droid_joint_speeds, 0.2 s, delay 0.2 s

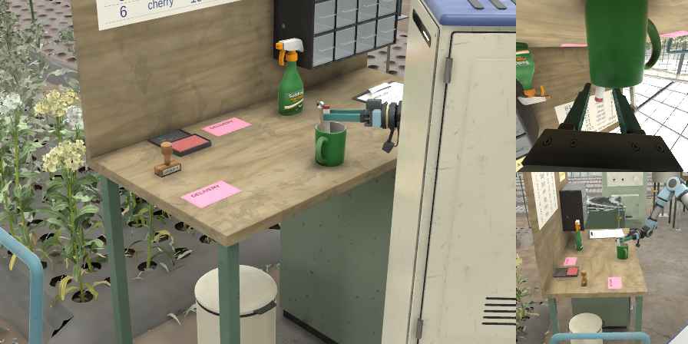R joints 105 46 28 122 103 62 -161, 453 -618 969, 97 -24 -8, 25 96 16, 40. Torso joints 629. Camera 571 1226 1695, 3 -90 -43, -100 -3 0

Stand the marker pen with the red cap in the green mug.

[0.26, -0.42, 0.01, 0.15, -0.23, 0.11, 0.37, 0.49, -0.005]
